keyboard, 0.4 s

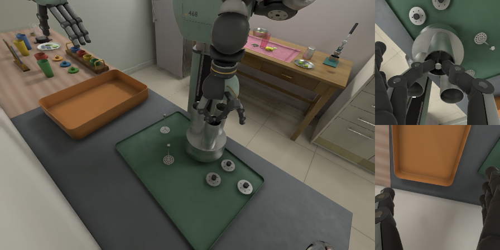R -385 223 598, 0 100 0, 93 0 -36, 126, tips 0 -75 145, 23 74 147, 0 74 147, -23 74 147. L 107 345 379, 6 100 0, -99 6 -15, 7, tips 0 15 145, 23 -78 145, 0 -10 146, -23 -87 141. Base. Camera 560, 5 71 70, 100 -7 0

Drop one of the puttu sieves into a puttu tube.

L> r3 z21 thumb 0 12 0 index 0 -11 -5 middle 0 -14 0 ring 0 -6 -5
